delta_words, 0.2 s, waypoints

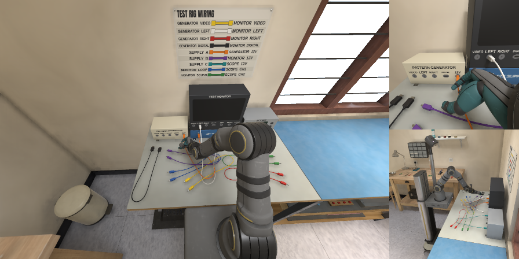R -83 624 495, -70 69 19, 26 0 96, 20, tips 13 17 104, 12 62 105, 6 37 62. Base. Head -3 45. Camera 718, 0 71 71, 100 0 0

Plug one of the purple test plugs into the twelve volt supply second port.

R left 21 down 25 near 3 ccw 8 tipleft 1 open 1t500500500i500500500m500500500 B500500500 E499500
